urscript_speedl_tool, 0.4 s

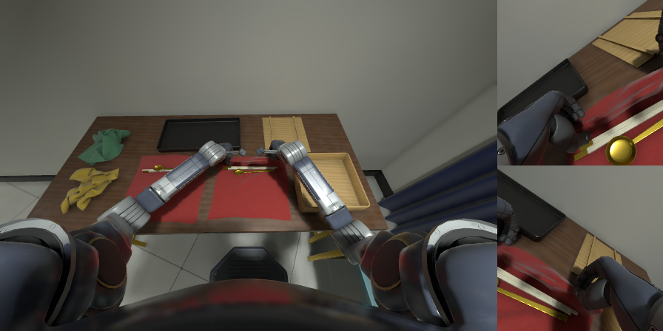R 108 626 444, -10 99 5, 0 -5 100, 0, tips 15 44 122, 21 57 125, 4 54 124, -12 52 121, -27 54 109. L -90 660 453, 10 100 0, -1 0 -100, 27, tips 15 -27 124, 21 -69 125, 4 -68 124, -12 -67 122, -27 -69 109. Base. Head 0 57. Camera 674, 0 84 54, 100 0 0

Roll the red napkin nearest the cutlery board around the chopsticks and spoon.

speedl(in_tool([0.000, 0.000, 0.000, 0.00, 0.00, 0.00]), a=5) # right
rq_move(255) # right
set_thumb([0.000, 0.000, 0.000]) # right
set_index([0.000, 0.000, 0.000]) # right
set_middle([0.000, 0.000, 0.000]) # right
set_ring([0.000, 0.000, 0.000]) # right
set_little([0.000, 0.000, 0.000]) # right
speedl(in_tool([0.000, 0.003, 0.000, 0.00, 0.00, 0.00]), a=5) # left
rq_move(219) # left
set_thumb([0.002, -0.014, -0.004]) # left
set_index([0.000, 0.009, -0.002]) # left
set_middle([0.000, 0.008, -0.004]) # left
set_ring([0.000, 0.003, 0.000]) # left
set_little([0.000, 0.005, 0.000]) # left
set_base([0.000, 0.000, 0.000])
set_head([0.00, 0.00])
